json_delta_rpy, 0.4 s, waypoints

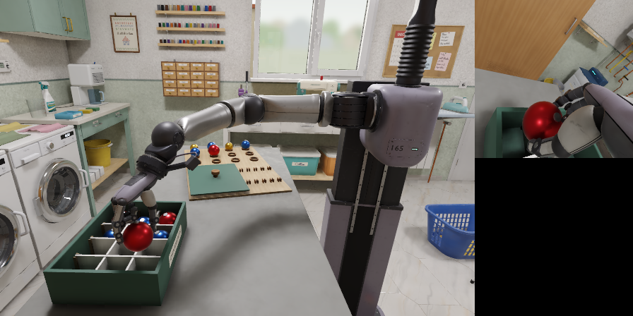R 490 -605 1009, 24 14 -96, 82 -57 12, 35, tips 13 7 105, 13 71 106, 5 36 58, -8 35 51. Base. Camera 876 -353 1315, -93 -14 -34, -16 99 2

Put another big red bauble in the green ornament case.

{"arm": {"position": {"x": 6.6, "y": 4.8, "z": -16.6}, "rotation": {"roll": -0.4, "pitch": 0.2, "yaw": 0.5}, "grip": 0.25, "thumb": {"thumb_x": 0.4, "thumb_y": 4.0, "thumb_z": -0.1}, "index": {"index_x": -0.5, "index_y": -3.5, "index_z": 0.0}, "middle": {"middle_x": 0.0, "middle_y": 0.0, "middle_z": 0.6}, "ring": {"ring_x": 0.0, "ring_y": 0.1, "ring_z": 0.0}}}
